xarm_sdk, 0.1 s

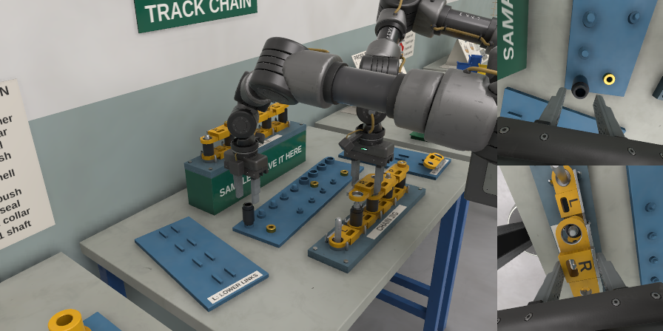R 398 -9 134, 0 0 -100, 100 -3 0, 50. L 645 170 106, 0 0 -100, -100 3 0, 44. Base. Camera -21 951 667, 58 -70 -42, -78 -63 -4
right.set_servo_cartesian([397.5, -8.8, 133.7, -180.0, -0.1, 88.4])
right.set_gripper_position(384)
left.set_servo_cartesian([644.5, 169.5, 105.7, 179.9, 0.0, -91.8])
left.set_gripper_position(343)
base.move(0.0, 0.0, 0.0)

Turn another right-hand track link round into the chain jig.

right.set_servo_cartesian([397.7, -8.7, 130.5, -180.0, 0.0, 88.3])
right.set_gripper_position(308)
left.set_servo_cartesian([644.3, 169.2, 105.9, 180.0, 0.0, -91.8])
